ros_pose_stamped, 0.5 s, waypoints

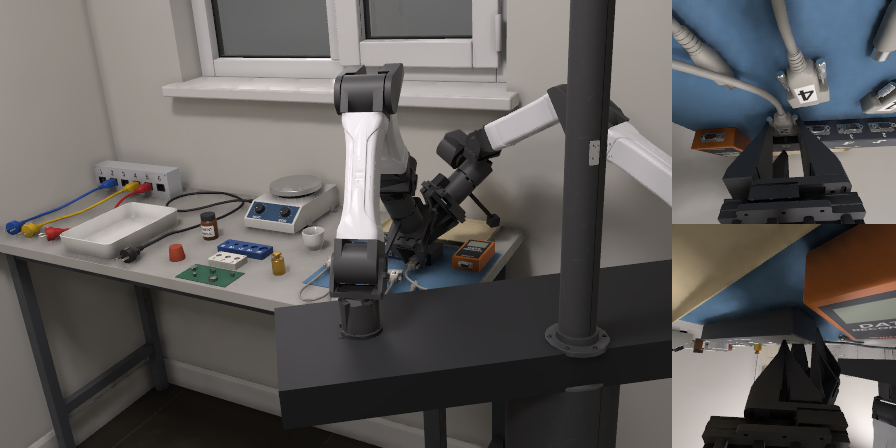R 488 92 44, -13 77 -62, -98 -18 -1, 0. L 439 139 15, 46 -35 -82, 58 81 -1, 30. Camera -910 394 659, 93 -7 -37, -10 -99 -8
right_pose: {position: {x: 0.4885, y: 0.0919, z: 0.0440}, orientation: {x: -0.693, y: 0.576, z: 0.330, w: 0.281}}
right_gripper: {position: 0.0000}
left_pose: {position: {x: 0.4391, y: 0.1389, z: 0.0154}, orientation: {x: 0.291, y: 0.907, z: -0.098, w: 0.287}}
left_gripper: {position: 0.0301}

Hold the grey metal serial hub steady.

right_pose: {position: {x: 0.4885, y: 0.0917, z: 0.0440}, orientation: {x: -0.693, y: 0.576, z: 0.330, w: 0.281}}
left_pose: {position: {x: 0.4418, y: 0.1382, z: 0.0154}, orientation: {x: 0.320, y: 0.897, z: -0.115, w: 0.282}}
left_gripper: {position: 0.0203}
